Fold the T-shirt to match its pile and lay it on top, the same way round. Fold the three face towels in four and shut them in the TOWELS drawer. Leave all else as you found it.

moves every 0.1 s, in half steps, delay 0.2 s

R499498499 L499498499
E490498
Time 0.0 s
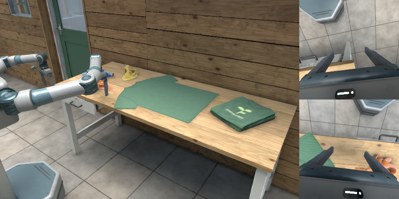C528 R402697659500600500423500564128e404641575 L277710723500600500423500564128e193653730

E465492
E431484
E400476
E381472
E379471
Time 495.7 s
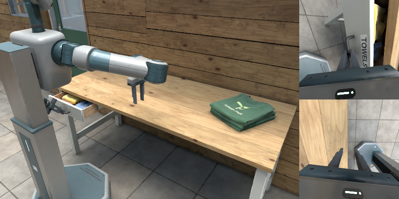C528 R477677584500600499429499430050e503596504 L322739664540575553545434560011e242642676

L535498545
L535498545
L535498545
L534498543
L532498542
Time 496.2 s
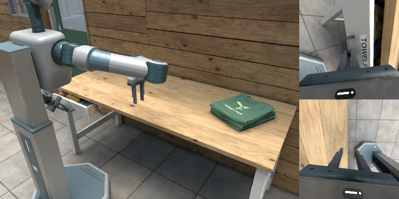C528 R477677584500600499429499430050e503596504 L329739673540575553545434560011e245641679

L530498536
L527498533
L523498528
L518498521
L512498515
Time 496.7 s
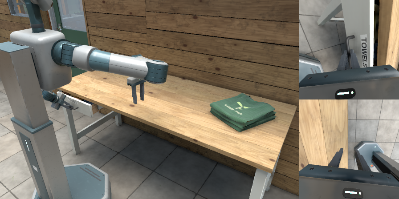C528 R477677584500600499429499430050e503596504 L334739680540575553545434560011e248641682

hold
hold
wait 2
L500498500
L503498503503502501500
L506498506
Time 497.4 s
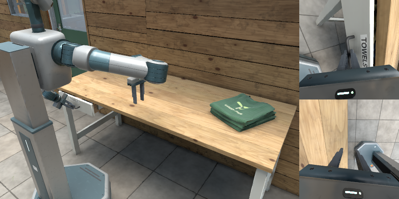C528 R477677584500600499429499430050e503596504 L336739682540575553545433560011e248641682

L507498508
L507498508
L507498508
L507498508
L507498508
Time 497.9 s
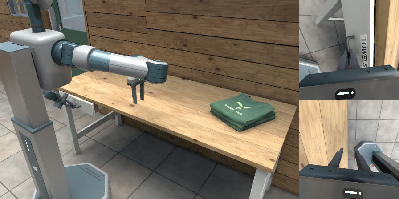C528 R477677584500600499429499430050e503596504 L337739684540575553545433560011e249641683

L507498508
L507498508
L507498508
L507498508
L507498508
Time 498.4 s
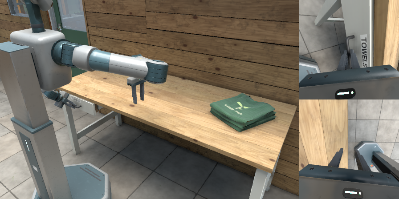C528 R477677584500600499429499430050e503596504 L338739685540575553545433559011e250641683

L507498508
L507498508
L507498508
L507498508
L510498509
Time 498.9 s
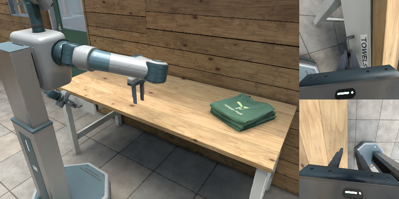C528 R477677584500600499429499430050e503596504 L339739687540575553545433559011e250641684

L510498511
L500500500500500500500
L500498500
hold
hold
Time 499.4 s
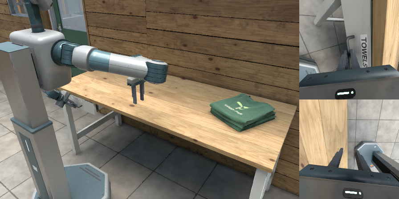C528 R477677584500600499429499430050e503596504 L339739687540575553545434560011e250641684

L500498500502502499500
hold
L499498498500500500500
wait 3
L499498498500500500516
hold
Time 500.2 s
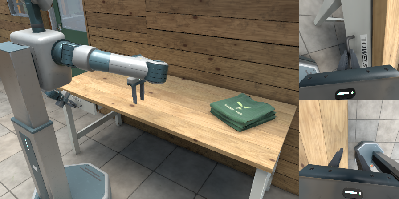C528 R477677584500600499429499430050e503596504 L339739687540575553545434560011e250641684

L497498499502502499500
hold
hold
hold
L497494497
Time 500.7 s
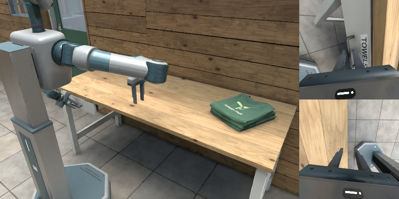C528 R477677584500600499429499430050e503596504 L339739687541575553545433559027e250641684

L490478484502500499503
L479458471500498500508
L469446460496498499500
L461440456492496501511
L456440460487496498500
L448442466482496498509
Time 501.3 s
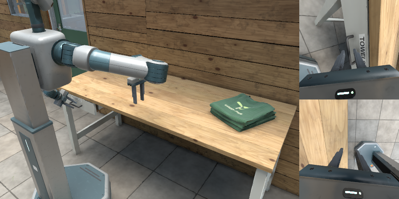C528 R477677584500600499429499430050e503596504 L336733682540575552545434560046e246637683

L443444471478496497500
L438446473477496495508
L437446478479496495500
L435446478480496497507
L436446480482496498500
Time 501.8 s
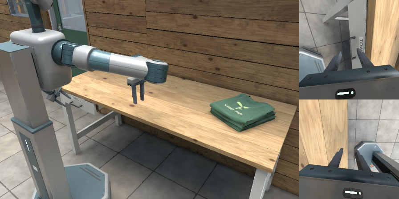C528 R477677584500600499429499430050e503596504 L326722676540581544542442569063e235621683

L440448481482496498500
L457462486
L475478490
hold
hold
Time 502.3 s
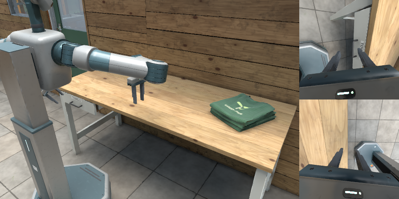C528 R477677584500600499429499430050e503596504 L315712673540584535539449577070e227605681

L497498499
hold
E498499
E482495
E453488
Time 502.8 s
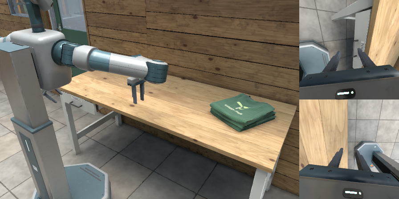C528 R477677584500600499429499430050e503596504 L314712673540585535539450577070e227604681

E419480
E393473
E383471
E391473
E417479
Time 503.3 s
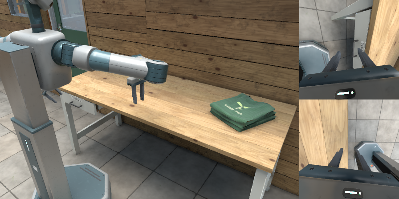C528 R477677584500600499429499430050e503596504 L314712673540585535539450577070e227604681

hold
hold
hold
hold
hold
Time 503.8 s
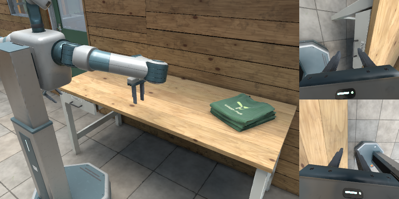C528 R477677584500600499429499430050e503596504 L314712673540585535539450577070e227604681

hold
hold
hold
hold
hold
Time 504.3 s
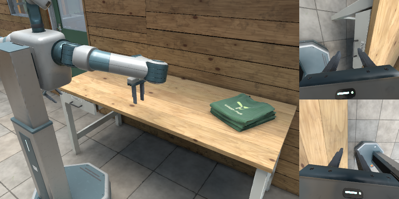C528 R477677584500600499429499430050e503596504 L314712673540585535539450577070e227604681

hold
hold
hold
hold
hold
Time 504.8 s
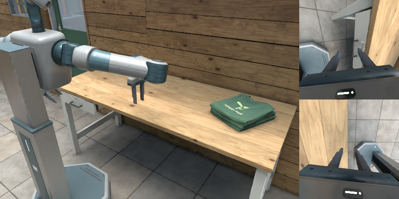C528 R477677584500600499429499430050e503596504 L314712673540585535539450577070e227604681

done
